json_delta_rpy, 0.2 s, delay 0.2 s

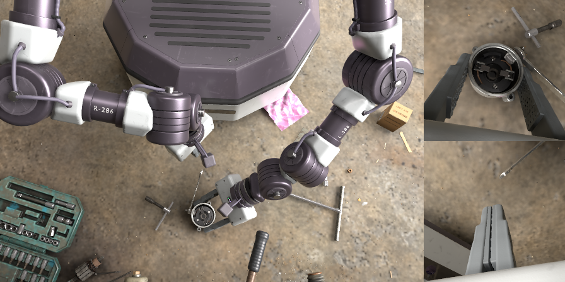R 371 -22 87, 8 11 -99, 78 -63 0, 0. L 517 -1 18, 32 -69 -64, -91 -42 0, 59. Camera 609 26 943, -30 -1 -95, -5 100 0

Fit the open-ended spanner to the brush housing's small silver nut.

{"left": {"grip": 0.66}}
